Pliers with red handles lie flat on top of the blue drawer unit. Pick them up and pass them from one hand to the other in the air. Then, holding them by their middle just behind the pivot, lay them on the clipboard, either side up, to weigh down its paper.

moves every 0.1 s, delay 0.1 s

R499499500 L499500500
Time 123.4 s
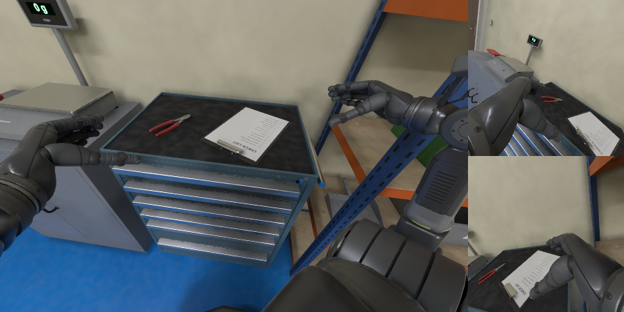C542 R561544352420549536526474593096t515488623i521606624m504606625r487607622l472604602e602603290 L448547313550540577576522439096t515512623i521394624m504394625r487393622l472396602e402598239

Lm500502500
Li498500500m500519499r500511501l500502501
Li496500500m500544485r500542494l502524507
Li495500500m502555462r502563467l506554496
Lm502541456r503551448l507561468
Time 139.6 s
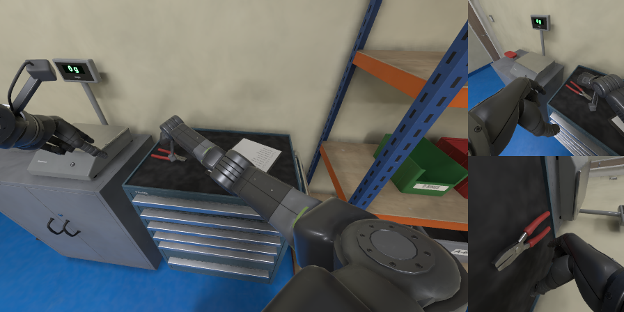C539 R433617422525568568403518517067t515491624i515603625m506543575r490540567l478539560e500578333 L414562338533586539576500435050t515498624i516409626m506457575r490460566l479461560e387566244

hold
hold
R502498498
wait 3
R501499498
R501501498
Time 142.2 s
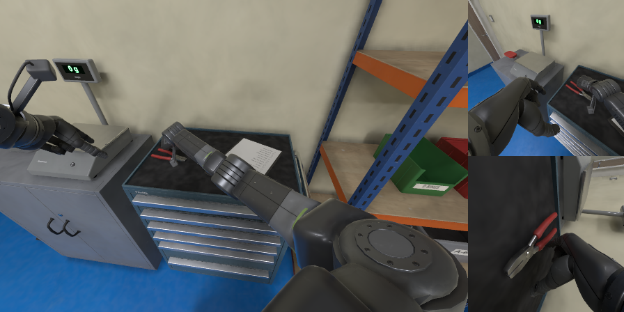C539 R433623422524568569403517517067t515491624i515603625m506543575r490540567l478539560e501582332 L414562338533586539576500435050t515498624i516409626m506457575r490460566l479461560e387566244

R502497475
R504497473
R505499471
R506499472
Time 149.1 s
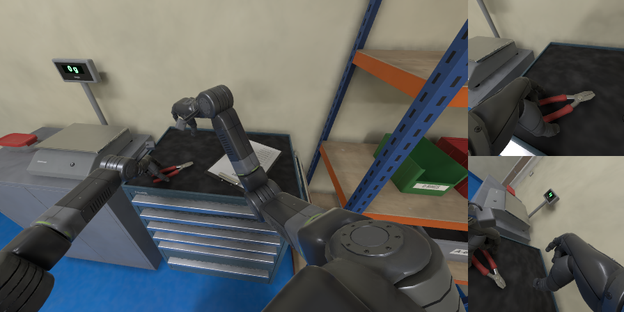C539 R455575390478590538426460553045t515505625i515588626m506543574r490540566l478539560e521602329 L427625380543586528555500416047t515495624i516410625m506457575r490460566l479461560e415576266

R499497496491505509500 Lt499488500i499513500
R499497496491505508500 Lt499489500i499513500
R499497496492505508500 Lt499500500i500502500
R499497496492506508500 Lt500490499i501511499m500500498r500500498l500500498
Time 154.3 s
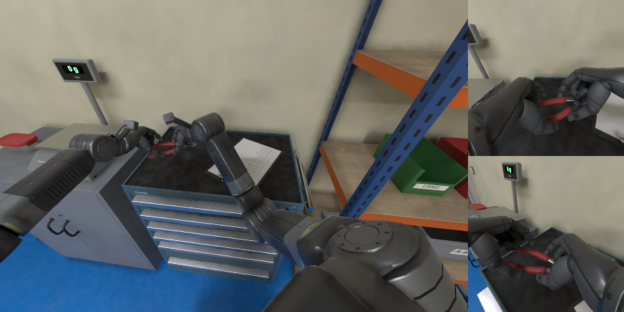C539 R444593384444583501474481595026t514518624i516574625m506544563r490541557l478541552e520612320 L432591380549579538530525408044t515494625i515413625m506457573r490459564l478460556e403565261

L482467478
R505500499500501500500 L481464473r500500502l500500501
R514505503500503501500 L481463469e474483476
R525510506500507501500 L484466466e474483473
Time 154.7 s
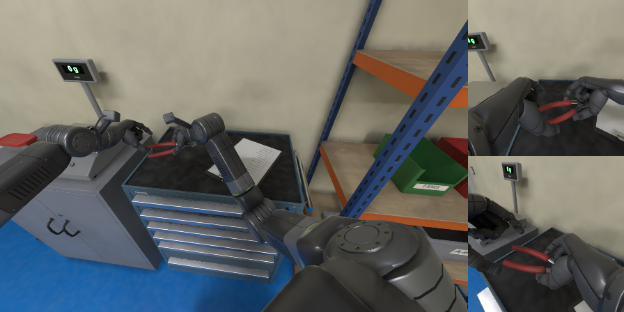C539 R445594384444583502475481595026t515518624i516574625m506545563r490543556l478542551e522613320 L426579372549578538531526408050t515498625i515409625m506457574r490459566l478460558e394560253

R533512508499512502500 L488470464l501500501
R537511507498517502500 L492476466
R537509507498520502500 L496483472l501501501
R534508506498520502500t505529492i502472492 L498489482
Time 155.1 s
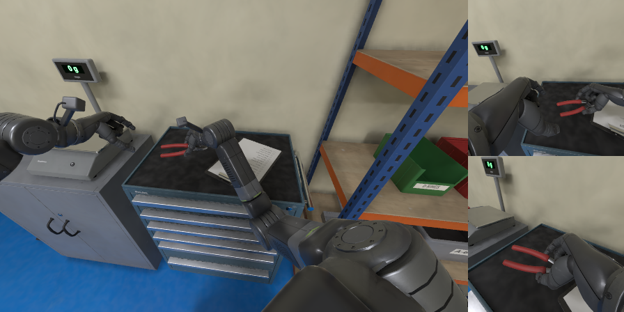C539 R457598388443581510492482598026t515518624i516574625m506545563r490543556l478542551e527618315 L421569360549578538531526408050t515498625i515409625m506457574r490459566l479460559e385555243

R532507506498520502500 L499495491
R531506506498520502500
R531506506498520502500e506506492
R530506504498520502500e508504494
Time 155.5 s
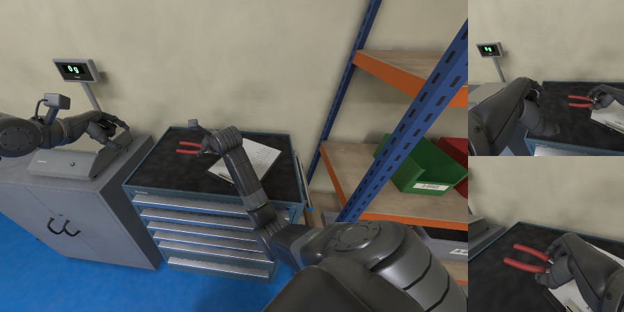C539 R470602391445580523519485597026t517518624i514574625m506545563r490543556l478542551e529621311 L421567357549579538530525408050t515498625i515409625m506457574r490459567l479461560e384554242

R530505504498520501500e509503497
R529504504498520501500e507502498
R529504504498520502500
R528504504498520502500
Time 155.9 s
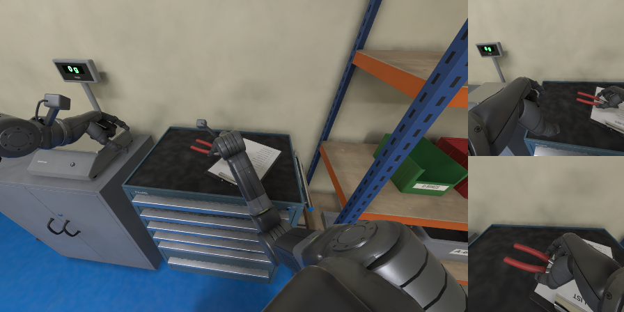C539 R481605394451580534544489589026t517518624i514574625m506545563r490543556l478542551e532623310 L421567357549579538530525408050t515498625i515409625m506457574r490459567l479461560e384555242

R527505504498519502500
R526506504498520501500t502529492e499501499
R527506504498520502500e502500501
R526506503499520502500e504498504
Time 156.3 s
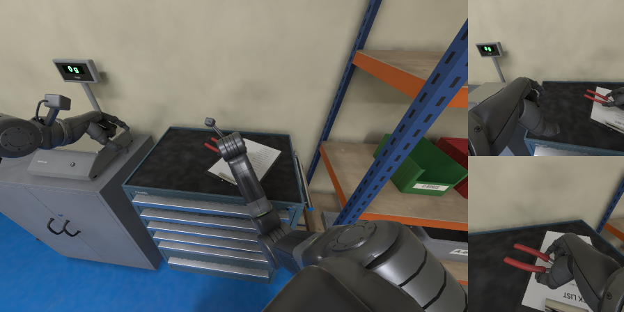C539 R492607397459580544566492575026t517518624i514574625m506545563r490543556l478542551e532623309 L421567357549579538530525408050t515498625i515409625m506457574r490459567l479461560e384555242

R527506504498520502500e504498504
R526507504498520501500e500498504
R526507504498520502500t501529492e496498502
R524509503498520502500e494499501
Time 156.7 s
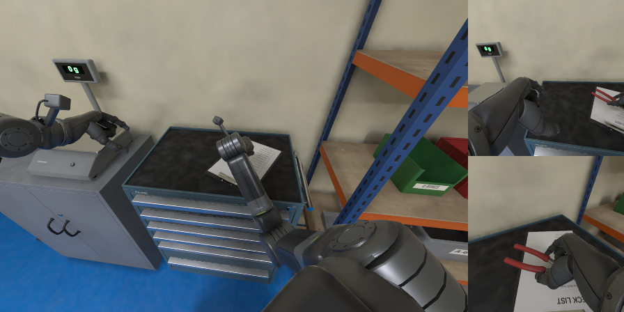C539 R502610399470580552583496555026t516518624i514574625m506545563r490543556l478542551e532623310 L421567357549579538530525408050t515498625i515409625m506457574r490459567l479461560e384555242

R523510503499519502500
R520511503499516501500
R516511503499513501500
R512510502499509501500
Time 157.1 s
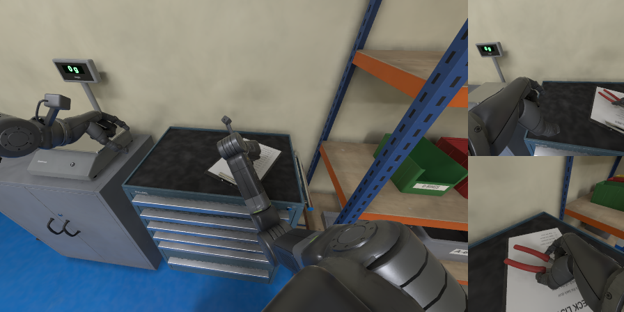C539 R511615401480581556594499534026t515518624i514574625m506545563r490543556l478542551e530622310 L421567357549579538530525408050t515498625i515409625m506457574r490459567l479461560e384555242

R510511501
R508509500500502500500
hold
hold
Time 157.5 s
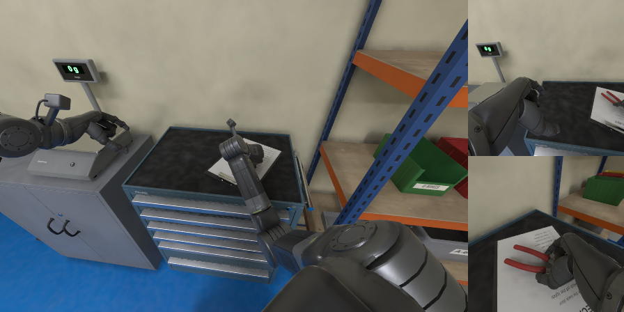C539 R515620402483581556596500528026t515518624i514574625m506545563r490543556l478542551e531623308 L421567357549579538530525408050t515498625i515409625m506457574r490459567l479461560e384555242

hold
hold
hold
hold
Rt501529492
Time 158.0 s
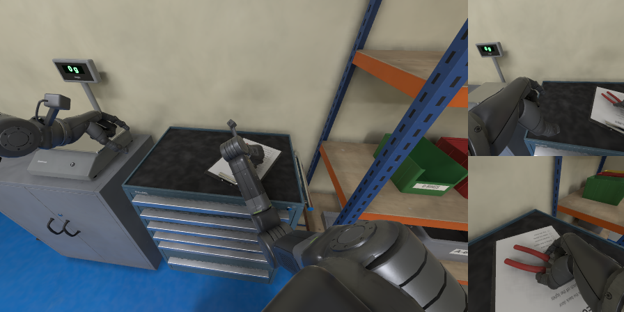C539 R515620402484581556596500528026t515518624i514574625m506545563r490543556l478542551e531623309 L421567357549579538530525408050t515498625i515409625m506457574r490459567l479461560e384555242

R500497499
hold
hold
R500498498
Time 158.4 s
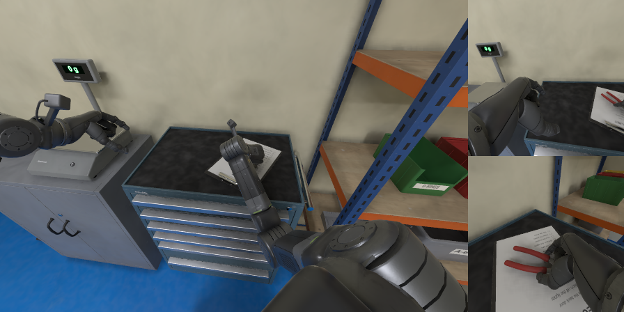C539 R515620402484581556596500528026t513519624i514574625m506545563r490543556l478542551e531623309 L421567357549579538530525408050t515498625i515409625m506457574r490459567l479461560e384555242

hold
R500500498499500503500
R500503498498500505500
R501504499497500507500
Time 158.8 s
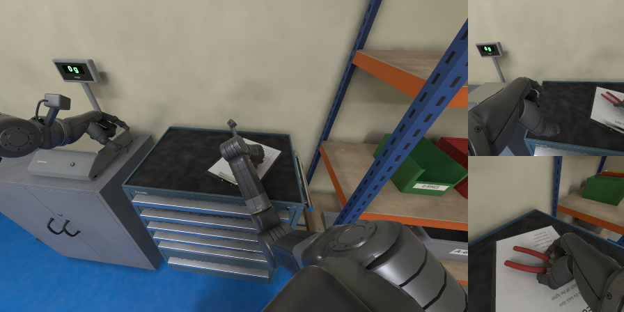C539 R515620402482581556596502528026t513519624i514574625m506545563r490543556l478542551e530623308 L421567357549579538530525408050t515498625i515409625m506457574r490459567l479461560e384555242

R501504499497500506500
R501504499498500505500
R500505499t505528492
R500505498
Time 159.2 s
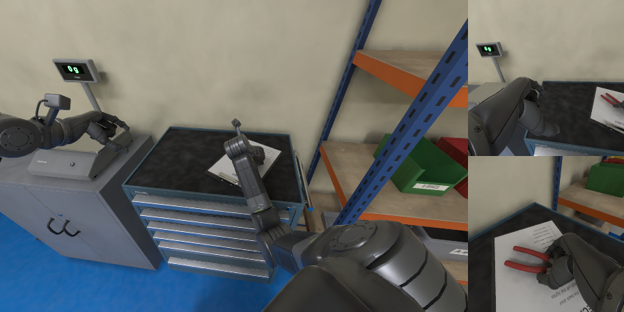C539 R515622402476582553595510528026t513519624i514574625m506545563r490543556l478542551e530623308 L421567357549579538530525408050t515498625i515409625m506457574r490459567l479461560e384555242

R500505498
R500507498e506501499
R500499499e499499501
hold
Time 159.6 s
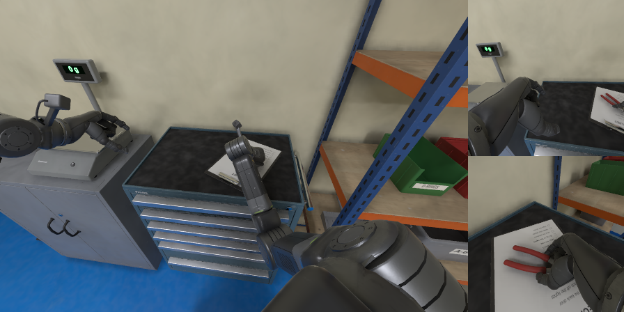C539 R515623403476581554596510528026t514518624i515574625m506545563r490543556l478542551e531624309 L421567357549578538530525408050t515498625i515409625m506457574r490459567l479461560e384555242

hold
hold
hold
hold
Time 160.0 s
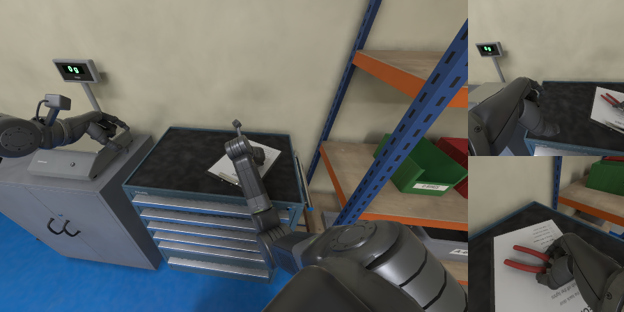C539 R515623402476581553596510528026t514518624i514574625m506545563r490543556l478542551e530623308 L421567357549579538530525408050t515498625i515409625m506457574r490459567l479461560e384555242

Rt502521495i503480495
Rt501506499i501494499
Rt500499500i500501500
Rt500499500i499502500
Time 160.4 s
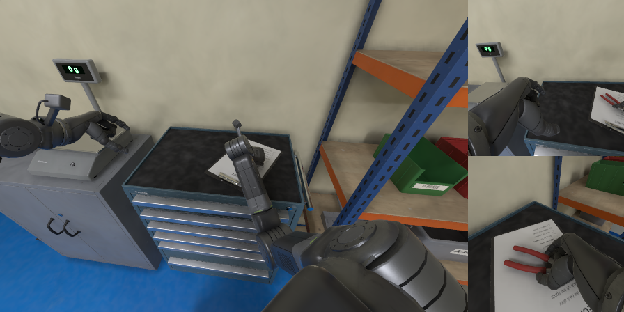C539 R515623402476582553596510528028t514516624i515574625m506545563r490543556l478542551e530623308 L421567357549579538530525408050t515498625i515409625m506457574r490459567l479461560e384555242

Rt500499500i499503500
Rt501499500i500503500
Rt501496500i500507500m500499502r500499502l500500502
Rt501497500i500507500m500499506r500498504
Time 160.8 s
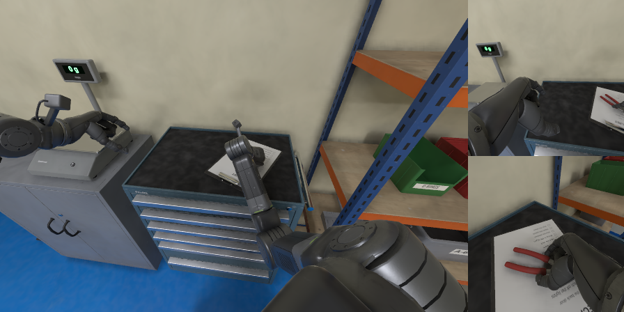C539 R515623402476581553595510528031t514514624i515576625m506545563r490543556l478542551e530623308 L421567357549579538530525408050t515498625i515409625m506457574r490459567l479461560e384555242

Rt501499500i500507500m500499508r501497505l501498505
R500499499i500506500m500499507r500499506l500499503
R501497498t500498500i500508500m500500505
R504488494t500493500i500513500m500501503r500501503l500500502
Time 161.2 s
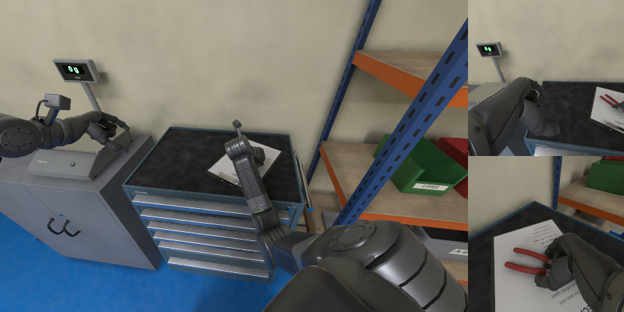C539 R515623402476581553595510528035t515512624i515582625m506543571r490540562l478540556e530623308 L421567357549579538530525408050t515498625i515409625m506457574r490459567l479461560e384555242

R509476490m500501502r500500502
R516462490i500502500r500500502
R522455493i500496500l501500501
R525454498
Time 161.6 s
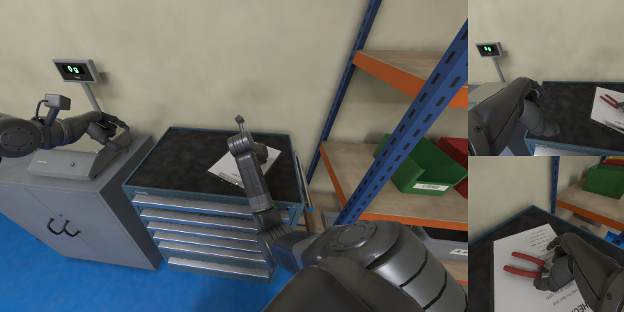C539 R519613399476581553595510528047t515506624i515592625m506544574r490541565l478540558e531622311 L421567357549579538530525408050t515498625i515409625m506457574r490459567l479461560e384555242

R524459502l500500501e494486520
R520469504e486487514
R514478502l500499501e482490509
R507487500e489494504
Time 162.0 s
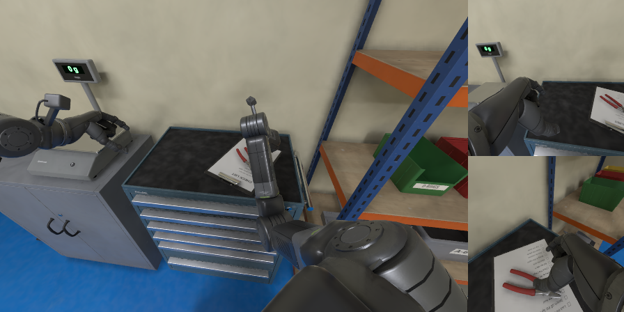C539 R528600400475581553595511528046t515505624i515589625m506544574r490541566l478540559e527617317 L421567357549579538530525408050t515498625i515409625m506457574r490459567l479461560e384555242

hold
hold
hold
hold
R500499499
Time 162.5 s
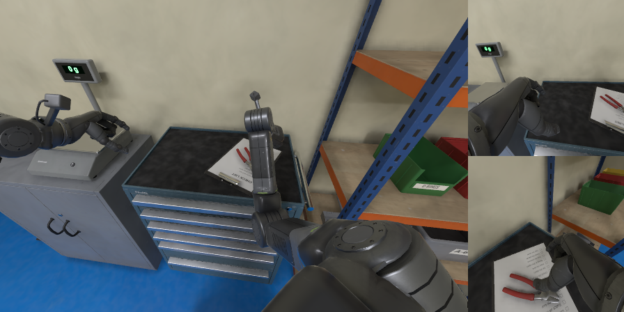C539 R529598401476581553595510528046t515505624i515589625m506544574r490541566l478539559e526616317 L421567357549579538530525408050t515498625i515409625m506457574r490459567l479461560e384555242

R500500499
hold
hold
hold
hold
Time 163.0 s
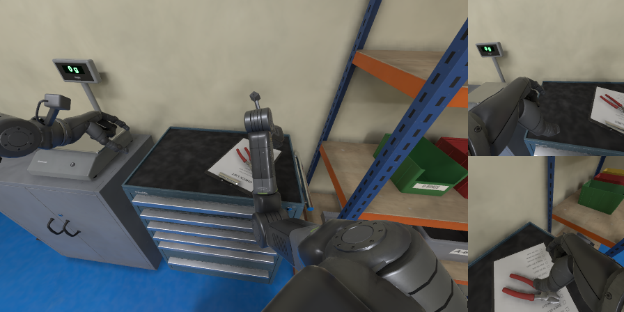C539 R529598401476581553595510528046t515505624i515589625m506544574r490541566l478539559e526616317 L421567357549579538530525408050t515498625i515409625m506457574r490459567l479461560e384555242

hold
hold
hold
hold
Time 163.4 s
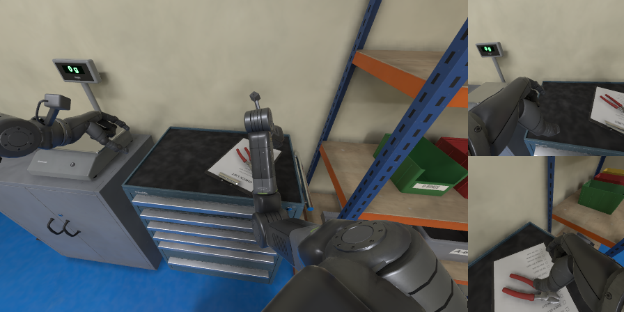C539 R529598401476581553595510528046t515505624i515589625m506544574r490541566l478539559e526616317 L421567357549579538530525408050t515498625i515409625m506457574r490459567l479461560e384555242

hold
hold
hold
hold
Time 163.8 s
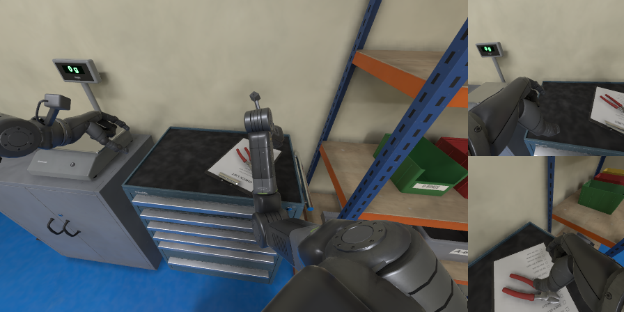C539 R529598401476581553595510528046t515505624i515589625m506544574r490541566l478539559e526616317 L421567357549579538530525408050t515498625i515409625m506457574r490459567l479461560e384555242

done
